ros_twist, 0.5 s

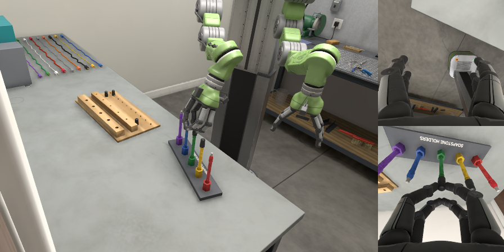R 638 76 178, 38 -19 -91, 45 89 0, 7, tips 18 -10 146, 18 13 145, -18 6 145, -18 -4 145. L 451 377 179, 0 0 -100, 0 -100 0, 126, tips 18 74 147, 18 -74 147, -18 -74 147, -18 74 147. Base. Camera 1311 424 670, -74 -39 -54, -51 86 8

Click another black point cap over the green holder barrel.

right_twist: {linear: {x: -0.001, y: 0.000, z: -0.028}, angular: {x: 0.00, y: 0.00, z: 0.00}}
right_gripper: {position: 0.000}
right_thumb: {thumb_x: 0.000, thumb_y: 0.002, thumb_z: -0.002}
right_index: {index_x: 0.000, index_y: -0.002, index_z: -0.002}
right_middle: {middle_x: 0.000, middle_y: 0.000, middle_z: 0.000}
right_ring: {ring_x: 0.000, ring_y: 0.001, ring_z: -0.002}
left_twist: {linear: {x: -0.001, y: 0.000, z: 0.000}, angular: {x: 0.00, y: 0.00, z: 0.00}}
left_gripper: {position: 0.126}
left_thumb: {thumb_x: 0.000, thumb_y: 0.000, thumb_z: 0.000}
left_index: {index_x: 0.000, index_y: 0.000, index_z: 0.000}
left_middle: {middle_x: 0.000, middle_y: 0.000, middle_z: 0.000}
left_ring: {ring_x: 0.000, ring_y: 0.000, ring_z: 0.000}
cmd_vel: {linear: {x: 0.000, y: 0.000}, angular: {z: 0.000}}
